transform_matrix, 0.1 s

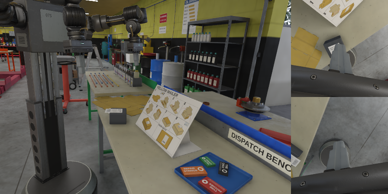R 582 -198 1204, 13 1 -99, 9 -100 0, 0. L 545 230 1205, 13 2 -99, 9 -100 -1, 0. Base. Camera 1231 -696 1327, -53 80 -28, 83 56 5
right matrix: 0.988 0.085 0.130 0.582 0.084 -0.996 0.014 -0.198 0.130 -0.003 -0.991 1.204; gripper: 0.000
left matrix: 0.987 0.089 0.134 0.545 0.088 -0.996 0.017 0.230 0.135 -0.005 -0.991 1.205; gripper: 0.000
base: 0.000 0.000 0.000

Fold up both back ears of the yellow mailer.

right matrix: 0.987 0.086 0.135 0.577 0.085 -0.996 0.014 -0.198 0.136 -0.002 -0.991 1.207
left matrix: 0.986 0.089 0.138 0.539 0.088 -0.996 0.016 0.230 0.139 -0.004 -0.990 1.207
base: 0.026 0.000 0.025
